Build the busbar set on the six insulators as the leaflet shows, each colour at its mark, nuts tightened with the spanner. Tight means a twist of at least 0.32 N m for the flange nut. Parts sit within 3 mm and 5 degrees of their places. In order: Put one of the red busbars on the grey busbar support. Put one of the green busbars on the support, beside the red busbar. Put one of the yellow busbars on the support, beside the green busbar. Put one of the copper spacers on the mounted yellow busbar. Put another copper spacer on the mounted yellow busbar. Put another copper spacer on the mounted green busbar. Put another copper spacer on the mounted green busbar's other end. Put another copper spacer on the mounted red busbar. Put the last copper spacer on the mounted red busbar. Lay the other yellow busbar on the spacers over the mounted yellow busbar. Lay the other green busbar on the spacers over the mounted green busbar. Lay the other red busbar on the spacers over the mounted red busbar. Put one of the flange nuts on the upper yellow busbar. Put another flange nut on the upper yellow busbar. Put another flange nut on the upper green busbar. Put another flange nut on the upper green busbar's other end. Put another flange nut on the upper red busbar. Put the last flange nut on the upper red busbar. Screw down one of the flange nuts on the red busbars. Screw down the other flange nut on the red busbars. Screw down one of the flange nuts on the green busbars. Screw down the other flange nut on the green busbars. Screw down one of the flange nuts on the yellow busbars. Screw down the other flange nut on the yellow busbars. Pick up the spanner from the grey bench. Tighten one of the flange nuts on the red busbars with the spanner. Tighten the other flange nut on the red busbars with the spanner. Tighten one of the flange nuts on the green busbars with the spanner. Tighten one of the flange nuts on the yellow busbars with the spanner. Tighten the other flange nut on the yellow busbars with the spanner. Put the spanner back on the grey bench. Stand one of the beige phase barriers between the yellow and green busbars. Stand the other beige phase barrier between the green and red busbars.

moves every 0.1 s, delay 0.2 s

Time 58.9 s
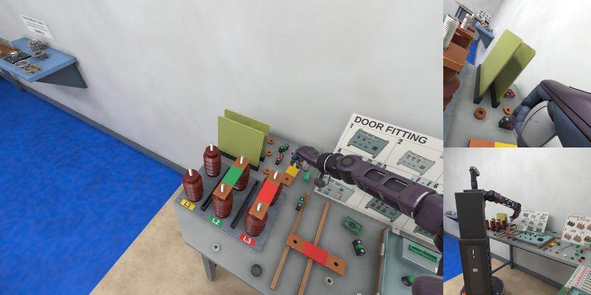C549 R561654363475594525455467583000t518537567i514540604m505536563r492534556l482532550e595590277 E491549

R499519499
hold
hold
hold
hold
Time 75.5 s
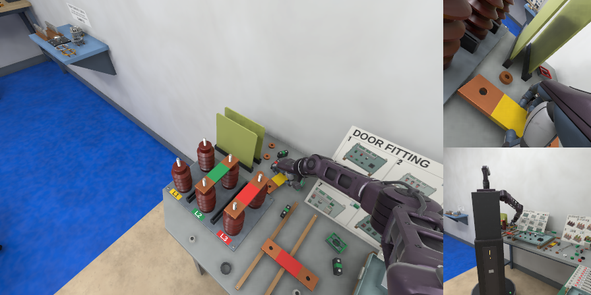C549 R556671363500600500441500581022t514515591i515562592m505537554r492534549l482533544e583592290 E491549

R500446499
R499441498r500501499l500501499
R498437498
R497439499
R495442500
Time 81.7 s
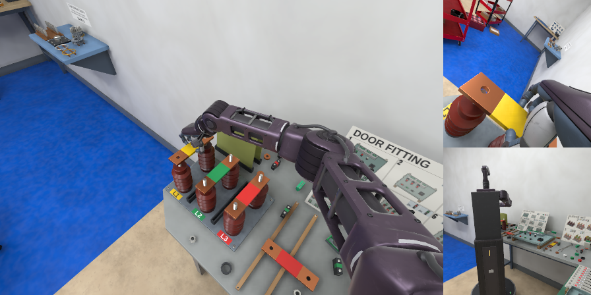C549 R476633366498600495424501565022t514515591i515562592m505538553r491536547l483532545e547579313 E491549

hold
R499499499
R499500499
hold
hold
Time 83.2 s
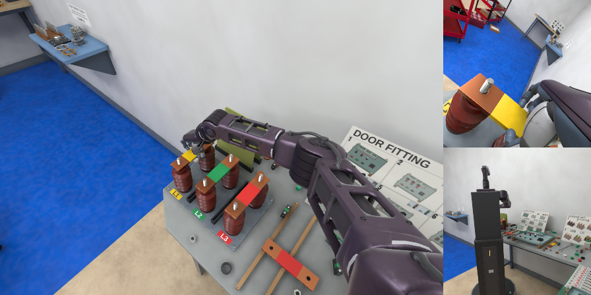C549 R476641366498600495424502565022t514515591i515562592m505538553r491536547l483532545e545583312 E491549

hold
hold
R499499499t501508498i501492498
Rt499500500i500499500
Rt500498500i500502500
Rt499496500i499504500
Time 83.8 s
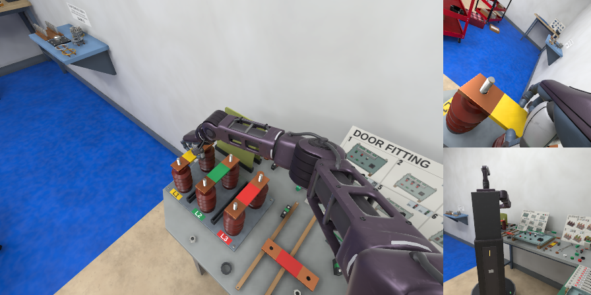C549 R476641366498600495424502565023t514514592i515563592m505538553r491536547l483532545e545583312 E491549

Rt499493501i499508500m500499502r500500501l500500501
Rm500500505r501497503
Rt499497500i499504500m500499506r500498505l500501503
Rt499500499m500500505r500499503
R499494498m500500504r500500502l500500502
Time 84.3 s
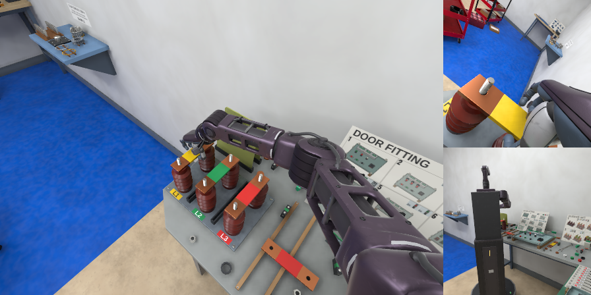C549 R476641366498600495424502565034t513507593i513571592m505537557r492534549l482532546e544583312 E491549

R499483498t500501500m500500503r500500502
R499469499502500500500l500500501e510483506
R499457499503500499500r500500502e511476508
R500455498503500498500r500500502
R499459498503500498500l500500501
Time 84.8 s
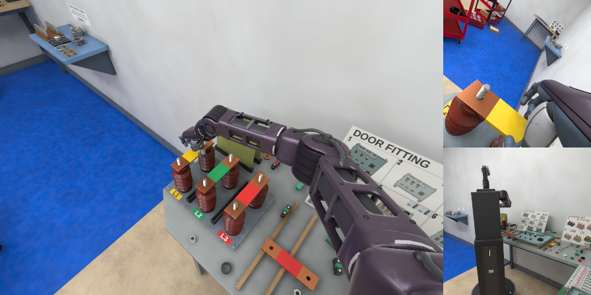C549 R476633366498600497424501565033t513508592i513571592m505536562r492534553l482532549e548577314 E491549

R499471498r500500502
R498485498
R499496499
hold
R499500499
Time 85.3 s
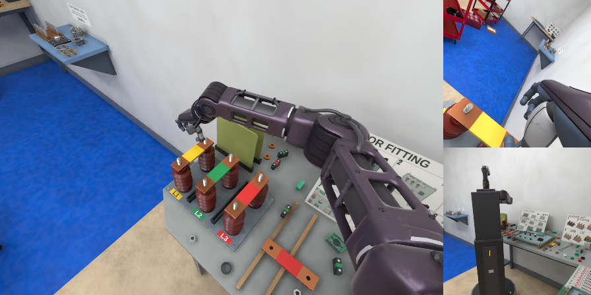C549 R476618366500600500424500565033t513508592i513571592m505536562r492534556l482532550e550571315 E491549

B501500499
B508500493
B522499483
B536498471
B546497463
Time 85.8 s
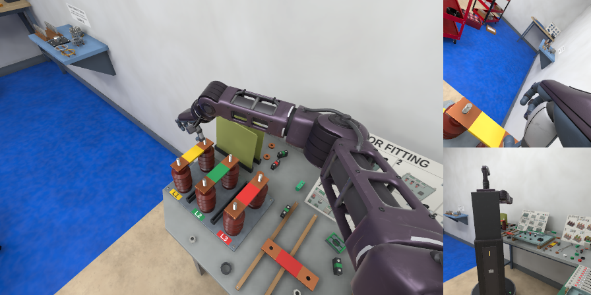C548 R476618367500600500424500565033t513508592i513571592m505536562r492534556l482532550e550571318 E491549

B550497460
B549497461
B541498467
B527499478
B512499490
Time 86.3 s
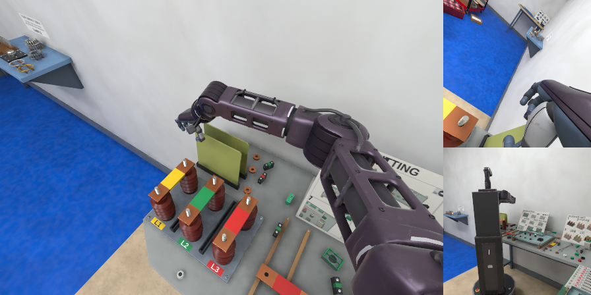C549 R476619366500600500424500565033t513508592i513571592m505536562r492534556l482532550e551571315 E491549

hold
hold
hold
hold
hold
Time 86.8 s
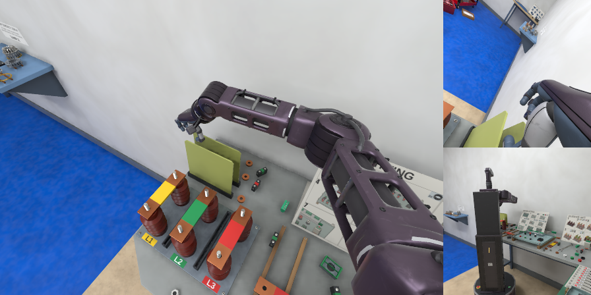C549 R476618366500600500424500565033t513508592i513571592m505536562r492534556l482532550e550571316 E491549

hold
hold
hold
R515500499500506500500t500505498i500494499
R531502499500512500500
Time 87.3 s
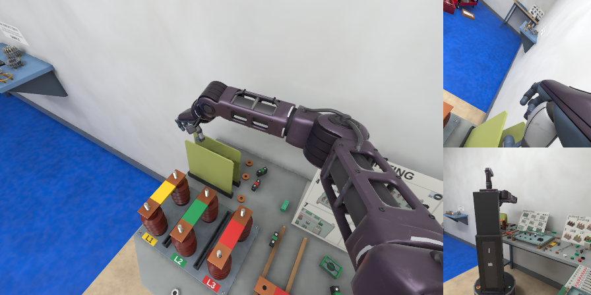C549 R476618366500600500424500565033t513508592i513571592m505536562r492534556l482532550e550571315 E491549

R546503499500517500500
R551503498500519500500t500502500
R554503498500520500500t501505500i501497499m500500499r500500498l501501499
R554504498500521500500t501500500i500499500m500500501r500500499l501501500
R553505499500521500500t500502500i500496500m500500499r500500499l500500499e535499483
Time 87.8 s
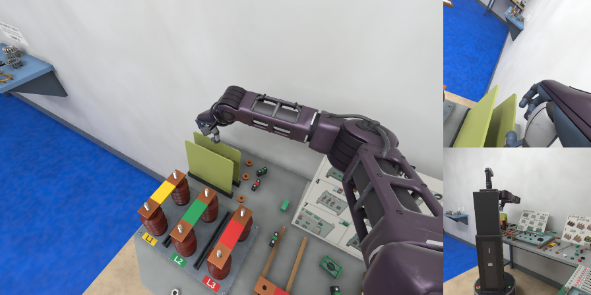C549 R494620366500600500442500581025t513514590i513565591m505536562r492534556l482532550e567572310 E491549

R549508499500519499500t500499500i500501500m500500501r500500501l500500501e530499484
R540512499500515499500t500499500e522503486
R530517498500511499500e516505488
R519522498500508500500
R511526499500505500500
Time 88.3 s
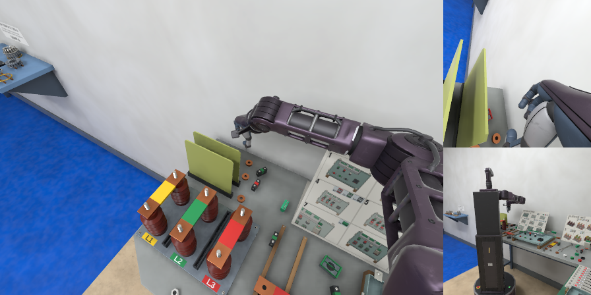C549 R518624366500600500470500595023t513515590i514564591m505536563r492534555l482533550e580573303 E491549

R504530499
R501534499
R500535499
R499535499
R499535499
